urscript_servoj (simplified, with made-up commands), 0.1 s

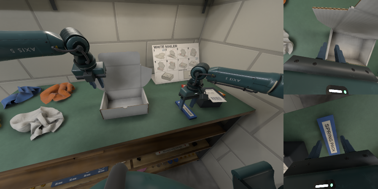R joints 101 66 -104 105 -87 86 34, 439 -339 870, 0 0 -100, -6 100 0, 61. L joints 118 29 -106 93 -84 76 -119, 539 110 1002, 35 -2 -94, -3 -100 1, 26. Torso joints 303. Base. Camera 114 -17 1245, 78 -16 -61, -20 -98 0
right: servoj([1.7617, 1.1600, -1.8088, 1.8261, -1.5128, 1.4923, 0.5915])
right: rq_move(114)
left: servoj([2.0552, 0.5091, -1.8527, 1.6234, -1.4586, 1.3343, -2.0799])
left: rq_move(195)
set_torso([0.303])
set_base([0.000, 0.000, 0.0000])

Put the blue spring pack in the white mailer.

right: servoj([1.7368, 1.1596, -1.8163, 1.8259, -1.5300, 1.4643, 0.5922])
